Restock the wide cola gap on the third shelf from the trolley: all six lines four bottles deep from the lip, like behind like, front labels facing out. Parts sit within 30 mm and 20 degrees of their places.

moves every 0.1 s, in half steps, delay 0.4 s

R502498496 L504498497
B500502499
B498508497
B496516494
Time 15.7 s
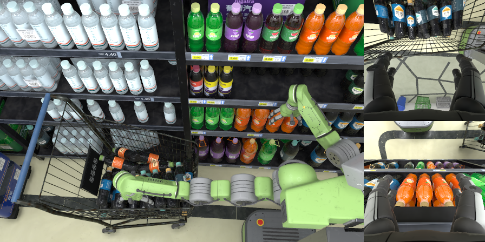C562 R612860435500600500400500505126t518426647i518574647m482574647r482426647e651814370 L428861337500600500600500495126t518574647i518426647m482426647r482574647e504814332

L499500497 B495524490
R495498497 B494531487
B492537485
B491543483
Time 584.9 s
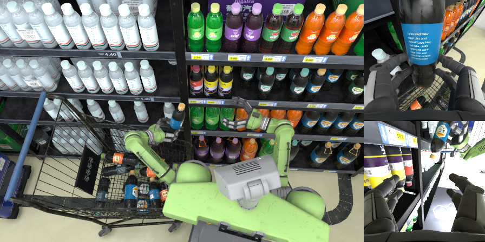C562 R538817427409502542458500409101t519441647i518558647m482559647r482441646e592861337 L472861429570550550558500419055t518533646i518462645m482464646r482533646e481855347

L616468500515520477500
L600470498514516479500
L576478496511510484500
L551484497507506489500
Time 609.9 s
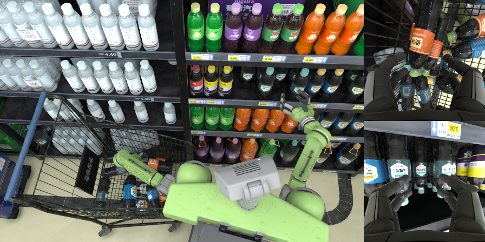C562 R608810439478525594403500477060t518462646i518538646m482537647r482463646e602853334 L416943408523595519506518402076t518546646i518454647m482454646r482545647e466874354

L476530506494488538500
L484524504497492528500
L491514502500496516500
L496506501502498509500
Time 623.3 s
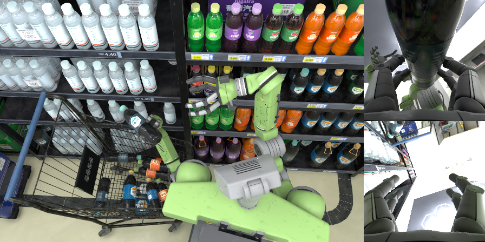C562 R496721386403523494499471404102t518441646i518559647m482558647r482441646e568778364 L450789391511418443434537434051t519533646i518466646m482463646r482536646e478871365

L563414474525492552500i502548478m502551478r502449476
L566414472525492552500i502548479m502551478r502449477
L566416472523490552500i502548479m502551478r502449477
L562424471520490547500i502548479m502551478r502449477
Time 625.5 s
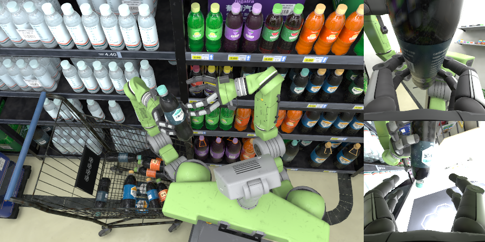C562 R496721386403523494499471404102t518441646i518559647m482558647r482441646e568778364 L484751378571488431430497429051t519533646i518465646m482463646r482536646e457828395

R525520507504500501500 L492512500498512493500i502548479m502551478r502449476
R545538516506500502500 L481524503496520484500i502548479m502551478r502449476
R564554524506500502500 L471536507492530477500i502548479m502551478r502449477
R579570528508502502500 L462548510489538470500i502548479m502551478r502449477
R589580530510502501500 L458558511491542466500i502548479m502551478r502449476
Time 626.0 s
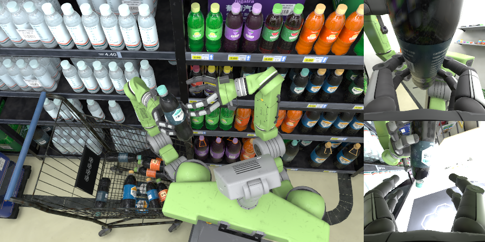C562 R497722387403523494499472404102t518441646i518559647m482558647r482441647e569780364 L484751378569486429428498430051t519533646i518465646m482463646r482536646e458831395

R591586531511504499500 L456564511492544462500i502548479m502551478r502449476
R591588531509504498500 L454566510490544460500i502548479m502551478r502449476
R591590531511506499500 L454568510490544460500i502548479m502551478r502449476
R592590529513508499500 L454570508493542459500i502548479m502551478r502449476
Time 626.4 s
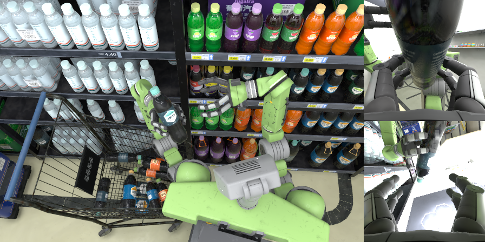C562 R510735393402522497498477403102t518441646i518559647m482558647r482441646e580795366 L476760380548470417415508448051t519533646i518465646m482463646r482536646e467844392

R592590527512508501500 L457570507493542457500i503548479m502551478r502449476
R593592525512508501500 L457572507494540455500i503548479m503551478r502449476
R591592523512508503500 L459572507494538455500i503548479m503551478r502449476
R592594521511510505500 L459572507496536453500i503548479m503551478r503449476
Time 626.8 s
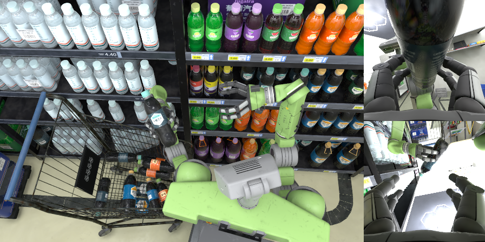C562 R529753400402522503493485401102t518441646i518559647m482558647r482441646e592811364 L465774383509454412409531474051t519533646i518466646m482463646r482536646e478859385

R592596521511510505500 L460570510496536453500i503548479m503551478r503449476
R592596519509510505500 L463570513494536453500i503548479m503551478r503449476
R592594521509508505500 L467570516493534450500i503548479m503551478r503449476
R592594521509508505500 L471570517493532450500i503548479m503551478r503449476
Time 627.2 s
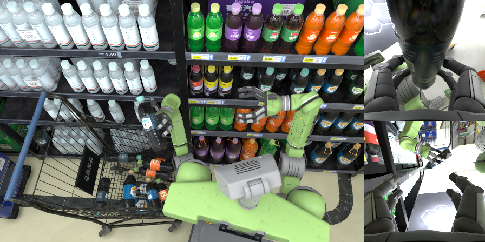C562 R548773406402518512487493401102t518441646i518559647m482558647r482441646e603828357 L454790385469452418420560496051t519533646i518466646m482463646r482536646e487868376

R588590518509508505500 L474568520491530450500i503548479m503551478r503449476
R579580513509508506500 L481566524488530451500i503548479m503551478r503449476
R564564509507506504500 L484566527486530451500i503548479m503551478r503449476
R546548504505506504500 L488566528485530450500i503548479m503551478r503449476
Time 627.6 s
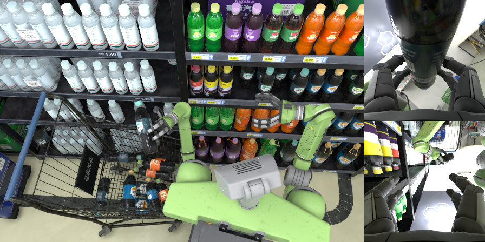C562 R565790411403514519480499402102t518441646i518559647m482558647r482441646e608839351 L446805389439463430442581507051t519533646i518466646m482463646r482536646e492872370

R527528501 L494564531482532454500i503548479m503551478r503449476
R513512499 L501562534479532455500i503548479m503551478r503449476
L506562533479532455500i503548479m503551478r503449476
L510560534479532457500i503548479m503551478r503449476
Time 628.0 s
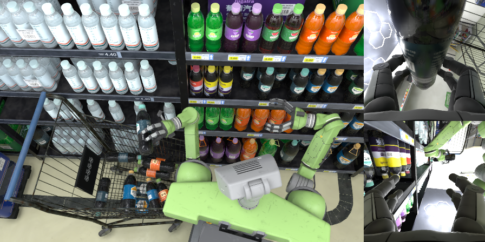C562 R582807415404508526475504403102t518441646i518559647m482558647r482441646e612848345 L440820395415484449477597507052t519534646i518466646m482463646r482536646e495875364

L515560535476534458500i503548479m503551478r503449476
L524556535476536458500i503548479m503551478r503449476
L530554535476538460500i503548479m503551478r503449476
R501500496 L534554534475540462500i503548479m503551478r503449476
